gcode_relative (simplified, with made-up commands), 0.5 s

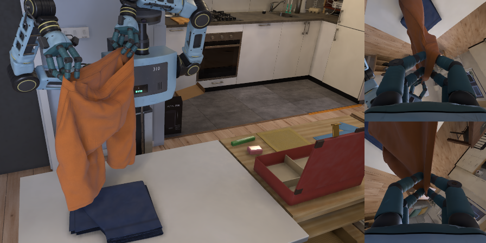R 416 -392 1330, 59 16 -79, 63 52 58, 0, tips 19 -9 130, 19 6 129, -19 6 130, -19 -8 130. L 256 -161 1330, 47 -32 -82, 77 61 20, 0, tips 19 8 128, 19 -4 127, -19 -5 129, -19 6 129. Base. Camera 1358 -577 1677, -75 46 -47, 50 86 4

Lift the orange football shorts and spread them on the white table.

T1 G91 G1 X0.5 Y-0.2 Z-0.2 A0.1 B0.2 C0.1 S0.2
T2 G91 G1 X-0.1 Y-0.4 Z-0.3
M100 (base) -54.9 -95.6 16.0
